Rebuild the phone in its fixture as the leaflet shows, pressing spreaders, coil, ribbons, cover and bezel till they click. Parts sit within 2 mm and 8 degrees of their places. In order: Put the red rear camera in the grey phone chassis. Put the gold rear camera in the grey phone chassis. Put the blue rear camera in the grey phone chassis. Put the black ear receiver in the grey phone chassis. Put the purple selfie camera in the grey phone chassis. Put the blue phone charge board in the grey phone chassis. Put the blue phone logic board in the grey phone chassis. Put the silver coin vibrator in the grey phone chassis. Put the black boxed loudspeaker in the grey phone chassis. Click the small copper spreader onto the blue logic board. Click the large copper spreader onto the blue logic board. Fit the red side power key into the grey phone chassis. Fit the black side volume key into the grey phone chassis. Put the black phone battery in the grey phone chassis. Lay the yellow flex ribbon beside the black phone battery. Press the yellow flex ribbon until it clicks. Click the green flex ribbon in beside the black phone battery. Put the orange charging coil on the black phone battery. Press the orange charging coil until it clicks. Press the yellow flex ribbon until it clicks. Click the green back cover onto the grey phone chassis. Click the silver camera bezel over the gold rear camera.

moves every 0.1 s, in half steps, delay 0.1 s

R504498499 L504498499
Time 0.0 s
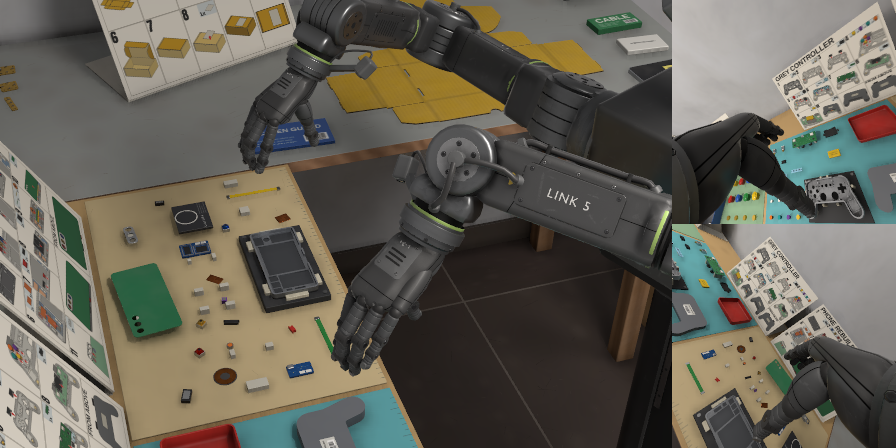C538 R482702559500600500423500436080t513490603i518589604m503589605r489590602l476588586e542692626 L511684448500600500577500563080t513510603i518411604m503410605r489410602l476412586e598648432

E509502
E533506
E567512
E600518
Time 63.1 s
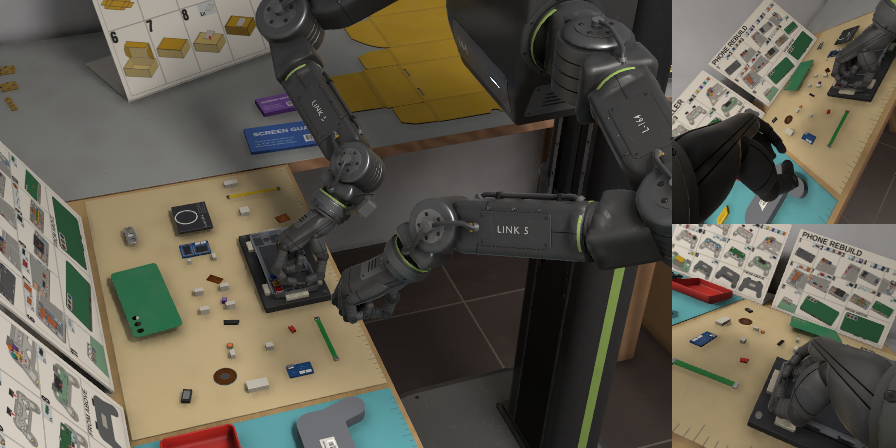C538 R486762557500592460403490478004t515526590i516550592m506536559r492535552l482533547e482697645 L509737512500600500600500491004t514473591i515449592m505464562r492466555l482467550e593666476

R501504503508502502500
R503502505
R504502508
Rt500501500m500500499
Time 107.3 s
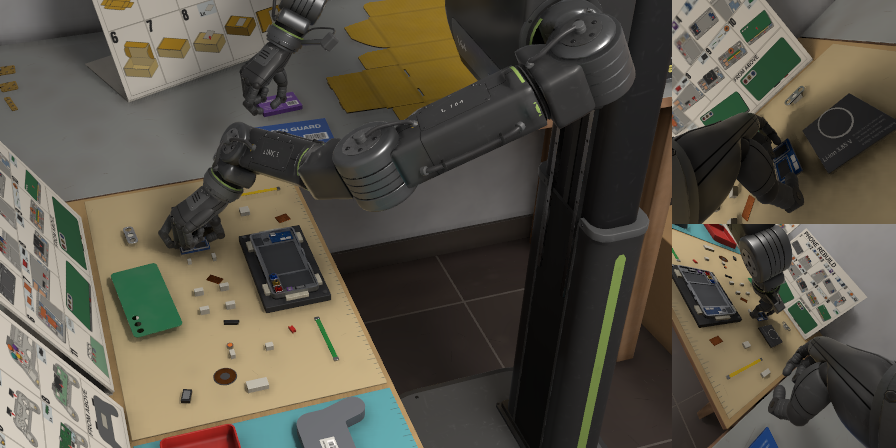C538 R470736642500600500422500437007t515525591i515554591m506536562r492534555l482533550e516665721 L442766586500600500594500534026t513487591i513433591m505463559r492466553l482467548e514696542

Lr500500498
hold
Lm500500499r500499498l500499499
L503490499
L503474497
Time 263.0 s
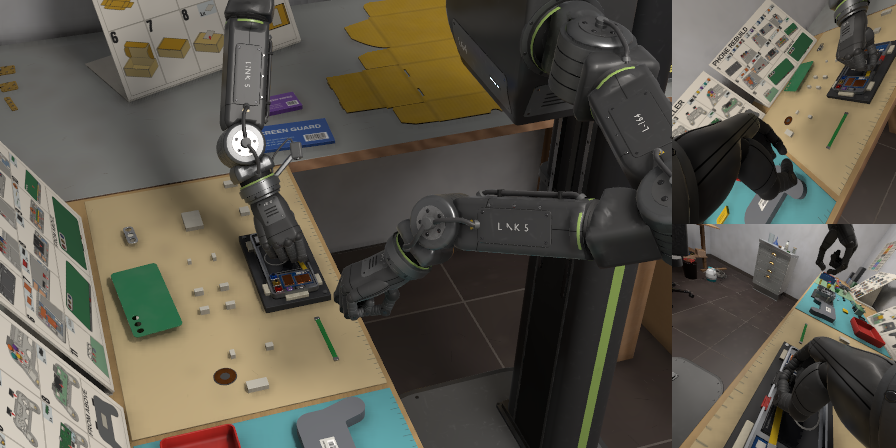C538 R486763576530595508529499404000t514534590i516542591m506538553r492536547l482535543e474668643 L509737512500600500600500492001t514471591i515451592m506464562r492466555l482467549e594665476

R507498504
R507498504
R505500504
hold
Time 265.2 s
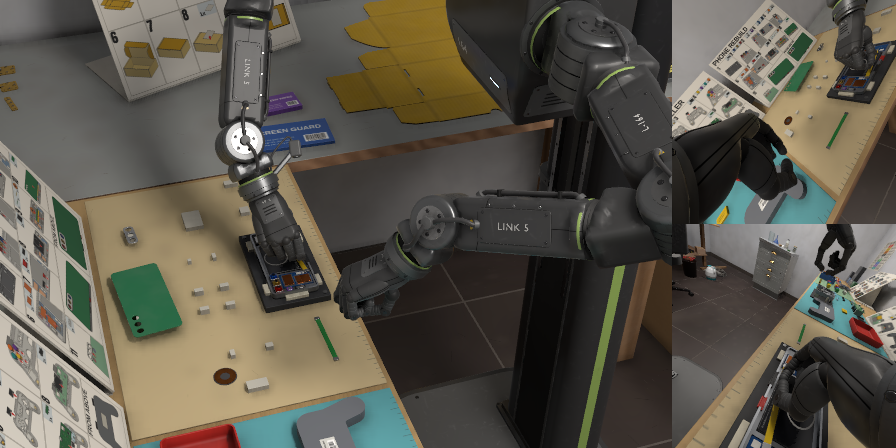C538 R485761575527596508529500404000t514534590i516542591m506538553r492536547l482535543e474666643 L509737512500600500600500492001t514471591i515451592m506464562r492466555l482467549e594665476

R506470494490500532500
R506472494489500536500
R507474492489500534500
R506476494491500529500
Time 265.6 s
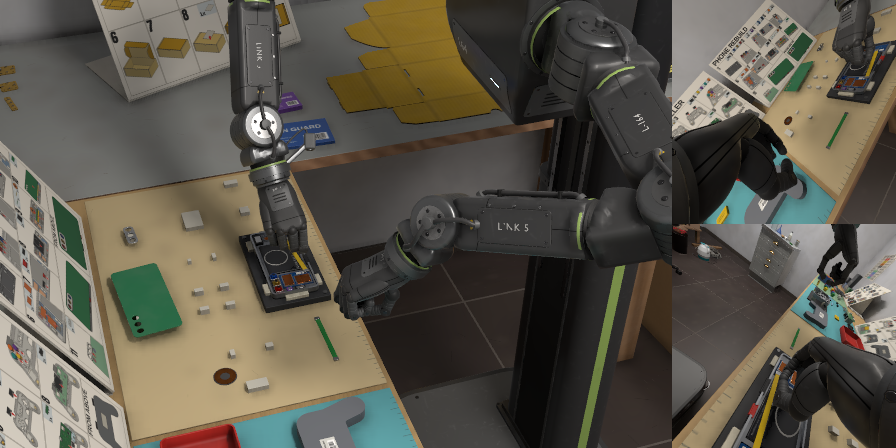C538 R485756573508600502529500404000t514534590i516542591m506538553r492536547l482535543e474657642 L509737512500600500600500492001t514471591i515451592m506464562r492466555l482467549e594665476

R505484497494500519500
hold
hold
R502498501
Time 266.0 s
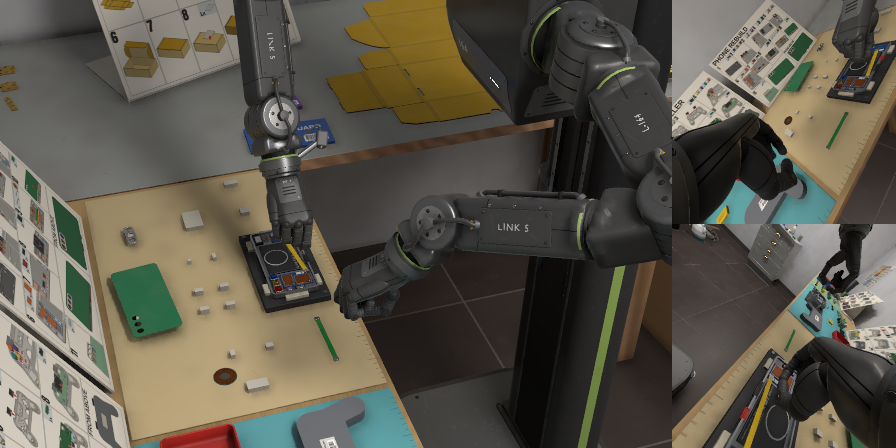C538 R486754573500600500529500404000t514534590i516542591m506538553r492536547l482535543e474653641 L509737512500600500600500492001t514471591i515451592m506464562r492466555l482467549e593665476

hold
hold
R501498503t502503499i500499500m500499501
Rt518513499i498517509m500497513r500498503
Rt532525493i499549509m498513542r500498526l502497512
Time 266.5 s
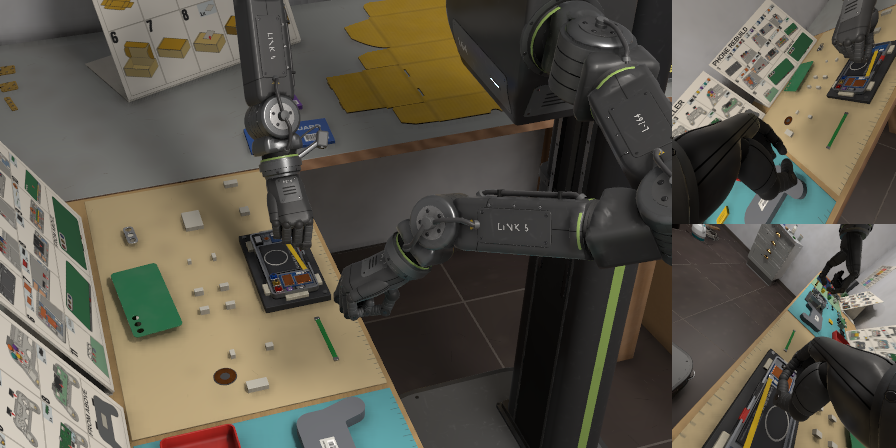C538 R486754572500600500529500404000t515534591i516543592m506537554r492536547l482535543e474653641 L509737512500600500600500492001t514471591i515451592m506464562r492466555l482467549e594665476

Rt534534484i502565496m496556549r497525551l497507535
Rt520536477i507554485m498593516r493572541l488542542
Rt502532477i507528484r494587507l480567518
Rt494520484i505510491m502537481r497560483l487559493
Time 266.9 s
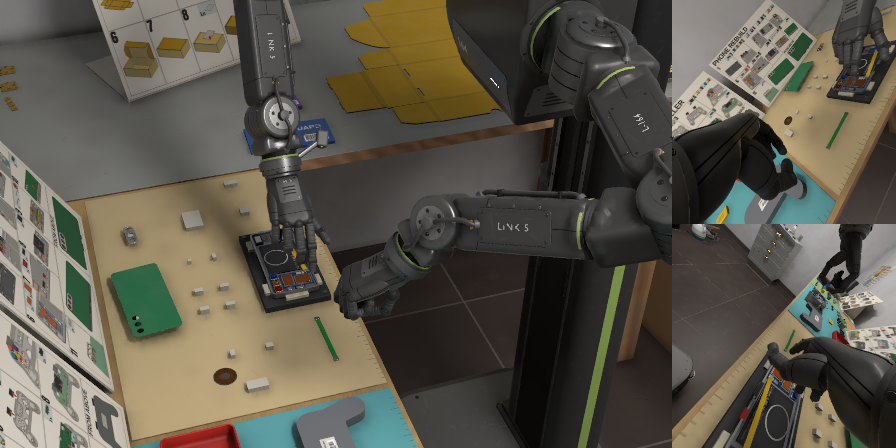C538 R486754573500600500529500404025t555573573i519612590m502609601r487581602l474556588e474653641 L509737512500600500600500492001t514471591i515451592m506464562r492466555l482467549e594665476

Rt496508493i501501499m501507493l496525489
Rt498495504i496486511m500483512r500498501l500507494
Rt496482510i493457520m499442516r502464517l502485509
Rt486470511i494435516m501418488r505426503l509451506
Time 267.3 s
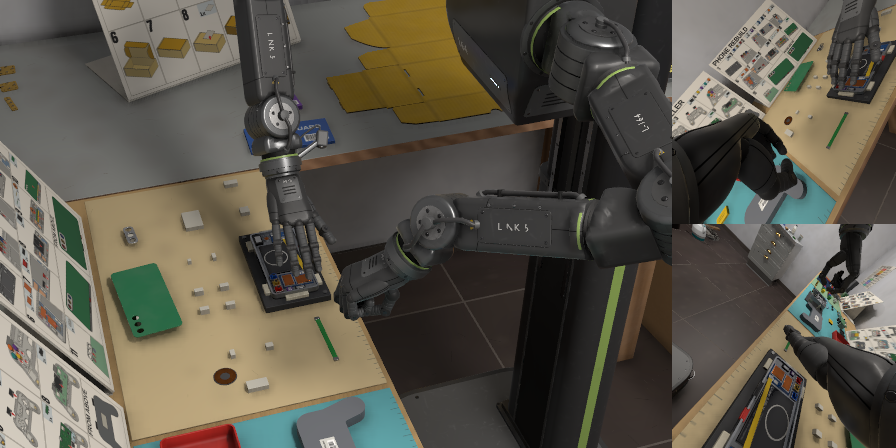C538 R486754573500600500529500404015t548583566i519607595m503615597r485615588l466598577e474653641 L509737512500600500600500492001t514471591i515451592m506464562r492466555l482467549e594665476

Rt477463502i498443505m502434464r506427470l514437483
Rt477469495i500467497m503470463r504455458l511455467
Rt485480496l508484469
Rt491491497i500497499m500498494r500498491l503498486
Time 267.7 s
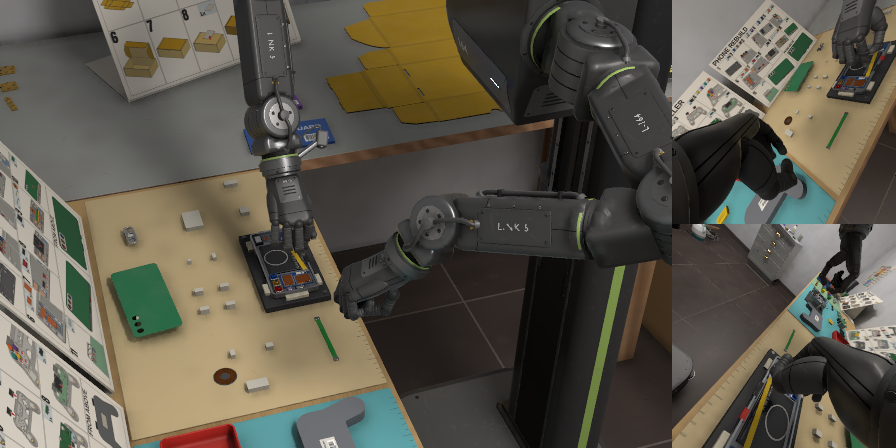C538 R486754573500600500529500404000t525543571i514541605m505537568r492534563l480533559e474653641 L509737512500600500600500492001t514471591i515451592m506464562r492466555l482467549e593665476

Rt495498499m500500496r500500495l501500495
R501504503t497499499
R501514503t499499499
R499524504r500500499
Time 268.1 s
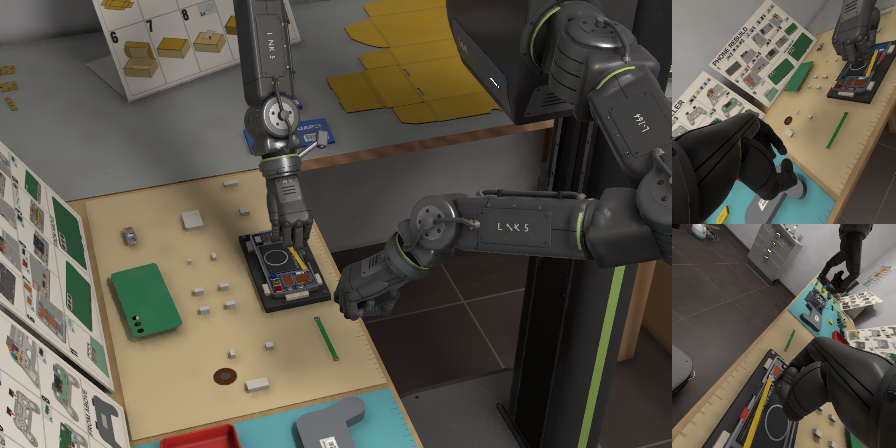C538 R486755573500600500529500404000t519537569i514540605m505537563r492534556l481532551e474654641 L509737512500600500600500492001t514471591i515451592m506464562r492466555l482467549e594665476

R499528504t499500499
R499526504499500502500
R499520502
hold
